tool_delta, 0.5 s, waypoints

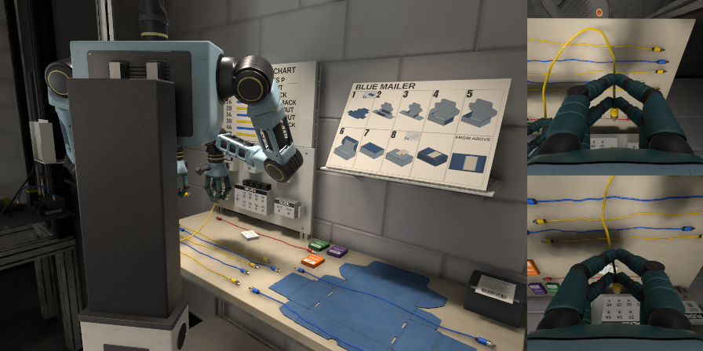R -160 330 1155, 3 100 4, -75 0 66, 0, tips 19 -4 132, 19 7 133, -19 9 130, -19 -8 130. L -318 330 1174, -1 100 0, -75 -1 66, 0, tips 19 5 131, 19 -5 132, -19 -8 130, -19 7 129. Base. Camera 520, 0 21 98, 100 -2 0

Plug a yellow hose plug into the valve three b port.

R499499501500500500500t500508496i500487494m500495498r500505498 L499499500500500500501t500483491i500526484m500519490r500481490 B500500499
